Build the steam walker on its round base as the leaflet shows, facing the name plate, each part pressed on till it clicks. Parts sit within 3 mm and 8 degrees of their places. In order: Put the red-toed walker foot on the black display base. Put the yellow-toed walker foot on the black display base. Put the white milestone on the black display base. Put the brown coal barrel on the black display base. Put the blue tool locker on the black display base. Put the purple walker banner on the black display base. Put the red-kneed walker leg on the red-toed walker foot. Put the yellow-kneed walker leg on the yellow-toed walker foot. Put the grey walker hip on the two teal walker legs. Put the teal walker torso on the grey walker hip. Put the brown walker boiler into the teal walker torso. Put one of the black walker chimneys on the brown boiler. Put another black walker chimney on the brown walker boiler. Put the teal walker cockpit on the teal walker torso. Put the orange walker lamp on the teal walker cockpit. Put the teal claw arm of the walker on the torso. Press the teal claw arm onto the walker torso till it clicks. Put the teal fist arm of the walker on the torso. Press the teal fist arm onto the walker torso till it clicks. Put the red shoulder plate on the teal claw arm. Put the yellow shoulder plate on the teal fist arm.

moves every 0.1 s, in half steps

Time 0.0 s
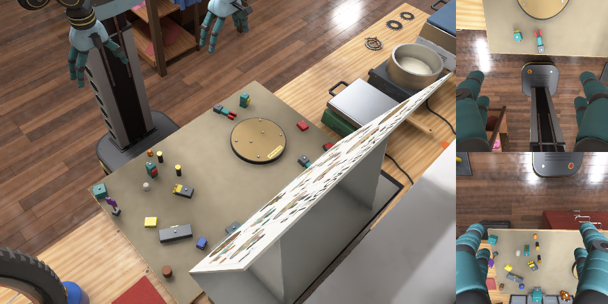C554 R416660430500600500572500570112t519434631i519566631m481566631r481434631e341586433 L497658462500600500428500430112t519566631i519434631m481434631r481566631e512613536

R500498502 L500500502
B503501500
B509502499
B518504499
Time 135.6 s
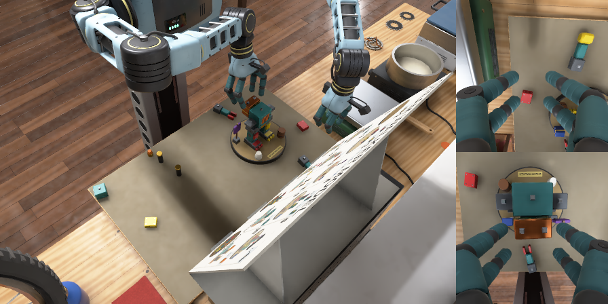C554 R514688433516596479428497430058t519464631i519537631m481536631r481464631e458618387 L574700420500600500429500430031t519524631i519476631m481477631r481523631e569631495

R492472498502500500500t500512500i500488500m500488500r500512500
R468462487507500506500t500512500i500488500m500488500r500512500
R438466474515500514500t500504500i500495499m500496499r500504500
R408486461522502521500t500507498i500488497m500488497r500512498
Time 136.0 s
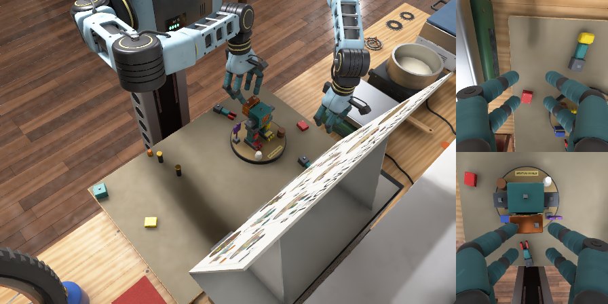C554 R512684432515597481428497430036t519475631i519527632m481526631r481474631e453617384 L574700420500600500429500430031t519524631i519476631m481477631r481523631e569631495

R388508452529502527500t500504500i500495500m500496500r500504500
R379532448531502527500t500509498i500486497m500487497r500513497
R377546447530500529500t500500501i500500501m500501501r500499501
R376554449530500529500
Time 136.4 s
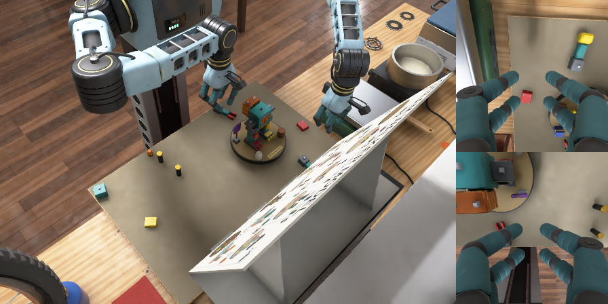C554 R492686423500600498428499431019t519481630i519517630m481517629r481483629e435622375 L574700420500600500429500430031t519524631i519476631m481477631r481523631e569631495

R378558450530500529500e376544478
R380558450530500529500e379540489
R380560450530500529500e380538497
R380560450530500529500e388538507
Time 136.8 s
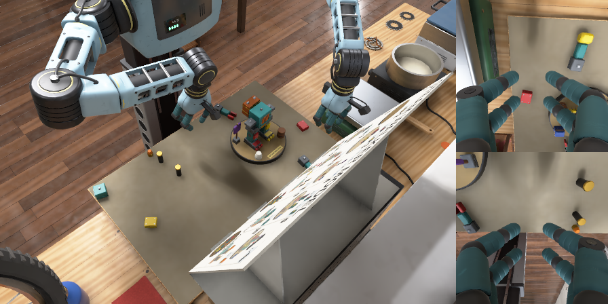C554 R472696415484597516428499430026t519478631i519521631m481521631r481479631e414629372 L574700420500600500429500430031t519524631i519476631m481477631r481523631e569631495

R382560449530502529500e396534513
R386558450529500527500e412530519
R398554454525500524500e430524519
R424546466518500519500
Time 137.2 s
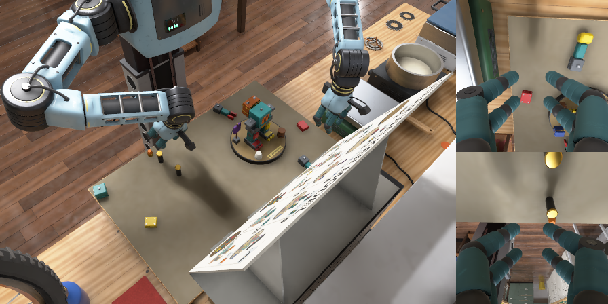C554 R453705407470590532428501431026t519478631i519521631m481521631r481479631e398635375 L574700420500600500429500430031t519524631i519476631m481477631r481523631e569631495

R452538479511500513500
R476524490
R490512498
hold
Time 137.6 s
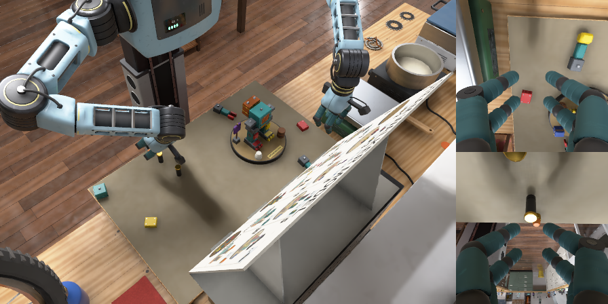C554 R447710404466586537428501431026t519478631i519521631m481521631r481479631e395636376 L574700420500600500429500430031t519524631i519476631m481477631r481523631e569631495

hold
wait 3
R502498502
hold
hold
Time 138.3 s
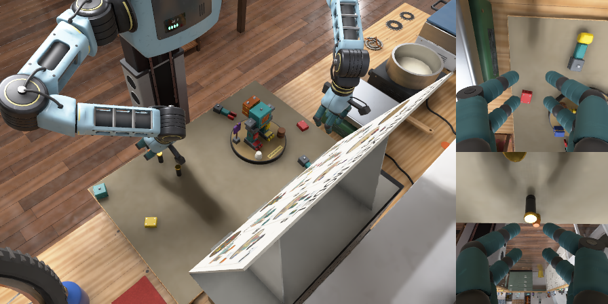C554 R447710404465587536428500431026t519478631i519521631m481521631r481479631e395636376 L574700420500600500429500430031t519524631i519476631m481477631r481523631e569631495

R501500504
hold
hold
hold
R500508500
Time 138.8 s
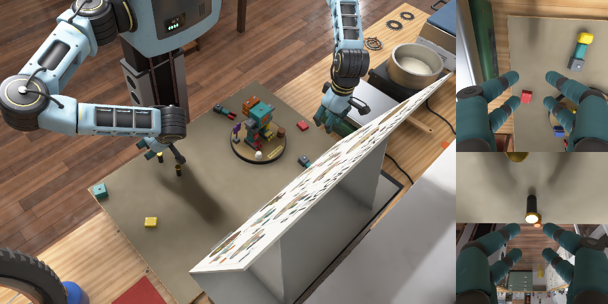C554 R448710404465587536428500431026t519478631i519521631m481521631r481479631e395636376 L574700420500600500429500430031t519524631i519476631m481477631r481523631e569631495

R502516500
R502526500
R502530502
R500530502
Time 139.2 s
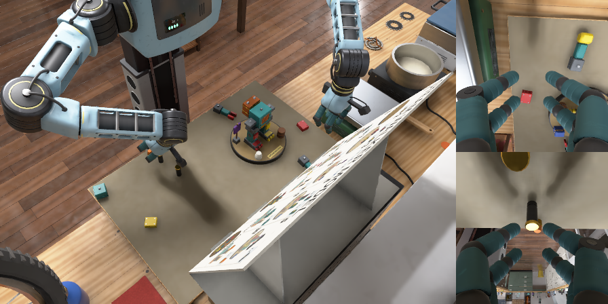C554 R448713404465586536428500431026t519478631i519521631m481521631r481479631e397638375 L574700420500600500429500430031t519524631i519476631m481477631r481523631e569631495

R500526502
R500518502
R500512502
hold
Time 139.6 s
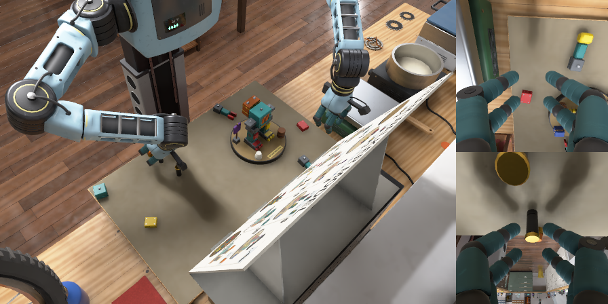C554 R448717404465586536428500431026t519478631i519521631m481521631r481479631e398639375 L574700420500600500429500430031t519524631i519476631m481477631r481523631e569631495

hold
hold
hold
R500500502t500511500i500490500m500489500r500511500
R500502502t500506498i500490497m500491497r500510497
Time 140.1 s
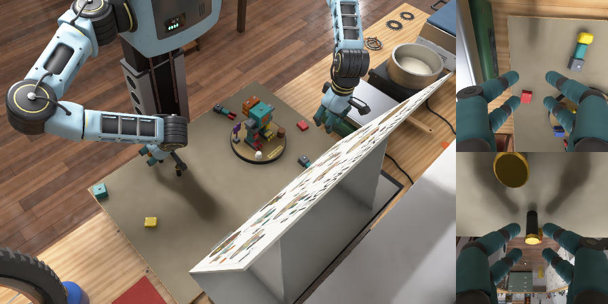C554 R448718404465587536428500431023t519481631i519519631m481520631r481480631e398639375 L574700420500600500429500430031t519524631i519476631m481477631r481523631e569631495

Rt500503500i500496500m500497500r500504500
R500502502t500504500i500496500m500496500r500504500
Rt500498501i500502501m500499501
Rm500497501
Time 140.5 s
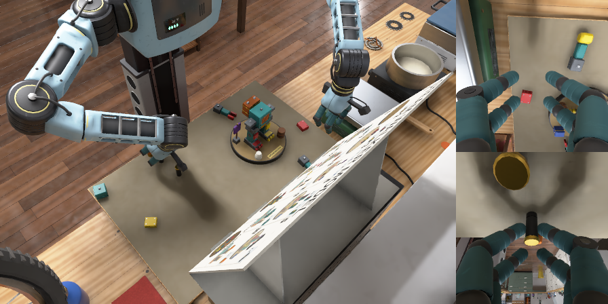C554 R448718404465587536428500431013t519485631i519514631m481513630r481488631e398639375 L574700420500600500429500430031t519524631i519476631m481477631r481523631e569631495

R498498502t500505498i500492497m500494498r500506498
R500494502t500517493i500477489m500480490r500520489
R501482504t500525487i500466479m500469479r500531479
R511468507t500525486i500464476m500471479r500529479
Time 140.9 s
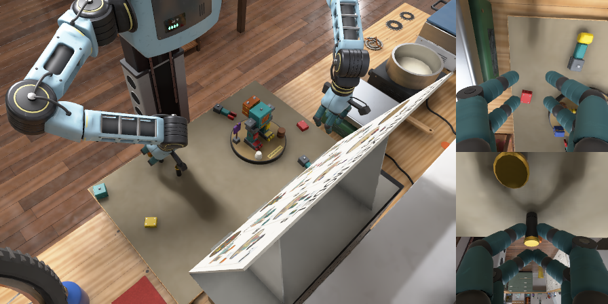C554 R448717404465587536428500431009t519488630i519512630m481506628r481495627e398639375 L574700420500600500429500430031t519524631i519476631m481477631r481523631e569631495

R539450519i500464475
R573436531
R601426543e601478480
R618420549
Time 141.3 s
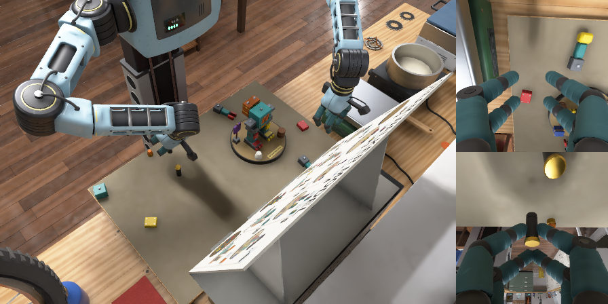C554 R458708408465587536428500430008t519488629i519512630m481505628r481496627e406637373 L574700420500600500429500430031t519524631i519476631m481477631r481523631e569631495

R626416551500500500500
R625416553
R625416555
R625416555
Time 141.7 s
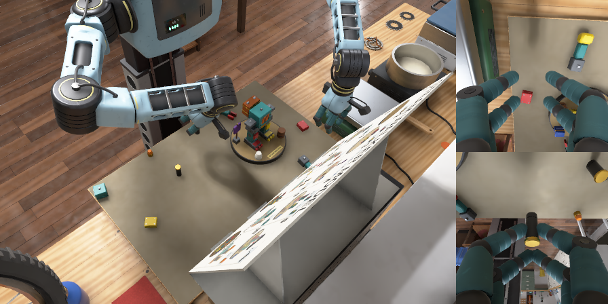C554 R478695416465587535428499430008t519488629i519512630m481505628r481496627e427632372 L574700420500600500429500430031t519524631i519476631m481477631r481523631e569631495

R625414555
R625414553e625464545
R621420552
R614430548
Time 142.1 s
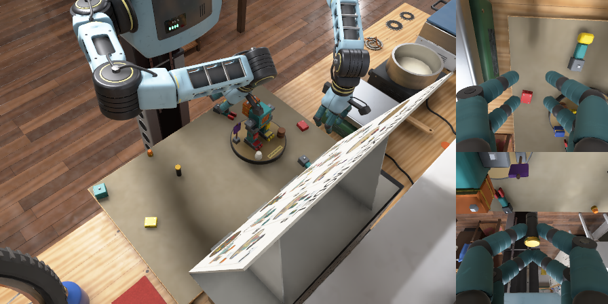C554 R497682423464586535429499430008t519488629i519512630m481505628r481496627e447627379 L574700420500600500429500430031t519524631i519476631m481477631r481523631e569631495

R587456540500500498500
R559480528
R531496515
hold
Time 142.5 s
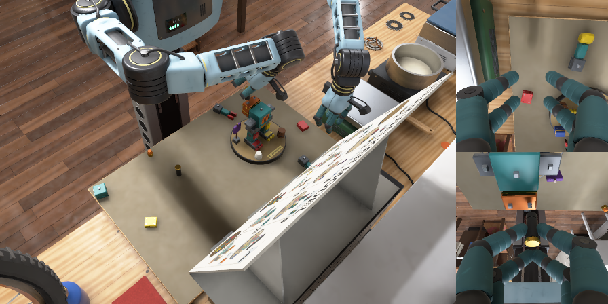C554 R511675429464586536429499430008t519488629i519512630m481505628r481496627e458625386 L574700420500600500429500430031t519524631i519476631m481477631r481523631e569631496

hold
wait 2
Rt500523488
hold
R496500499
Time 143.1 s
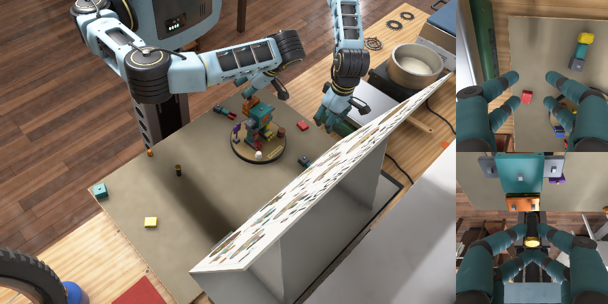C554 R512676430465587536429500430008t519488629i519512630m481505628r481496627e459625386 L574700420500600500429500430031t519524631i519476631m481477631r481523631e569631496

R494500499
hold
hold
hold
hold
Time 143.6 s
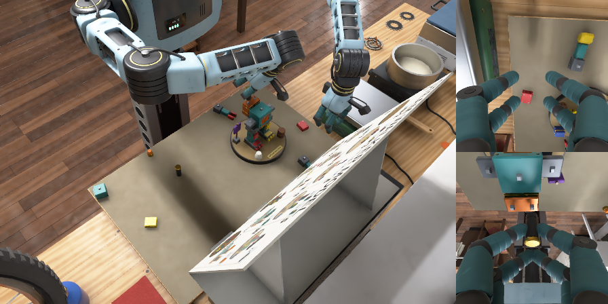C554 R512676429465587536428500430008t519488629i519512630m481505628r481496627e458625386 L574700420500600500429500430031t519524631i519476631m481477631r481523631e569631496

R498508500498500502500
R498514502495500503500
R498518502
R498514502497500503500i500463474
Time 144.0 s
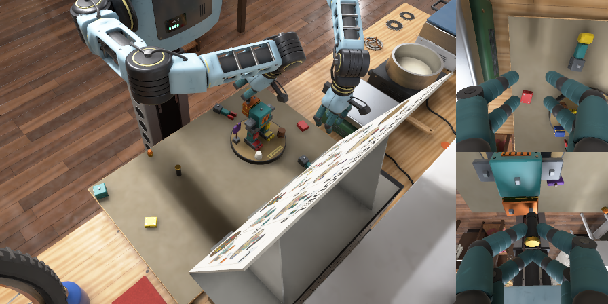C554 R512677429464587534429498430008t519488629i519512630m481505628r481496627e459626386 L574700420500600500429500430031t519524631i519476631m481477631r481523631e569631496

R498512502
R498510502
R496512501
R496512501
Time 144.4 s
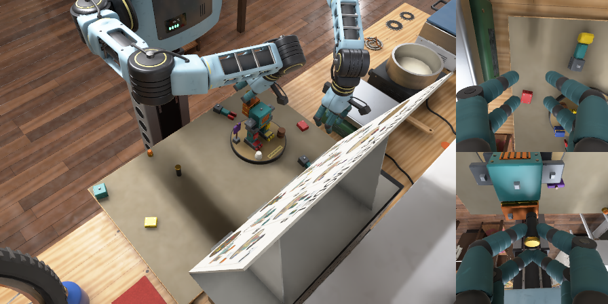C554 R512680429463586534429497430008t519488629i519512630m481505628r481496627e460627387 L574700420500600500429500430031t519524631i519476631m481477631r481523631e569631496

R496514501
R498516500
R498520500
R498522500
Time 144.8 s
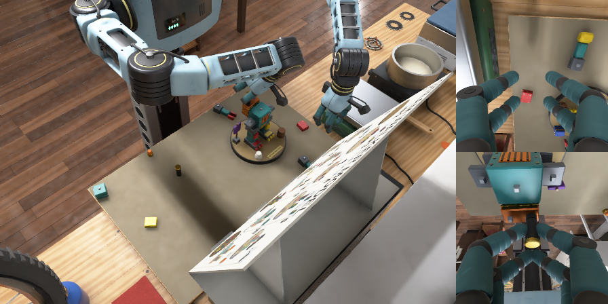C554 R512681429463587534428497430008t519488629i519512630m481505628r481496627e460627386 L574700420500600500429500430031t519524631i519476631m481477631r481523631e569631495

R498522500t500524487i500465476
R498524500
hold
hold
R496514499
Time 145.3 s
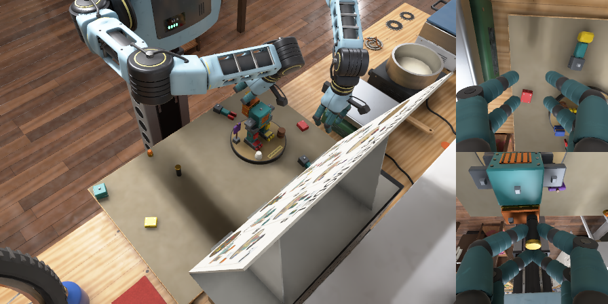C554 R512681429464587533428497430007t518489629i519513630m481505628r481496627e460627387 L574700420500600500429500430031t519524631i519476631m481477631r481523631e569631495

R496508499
R496502499
R496496499
hold
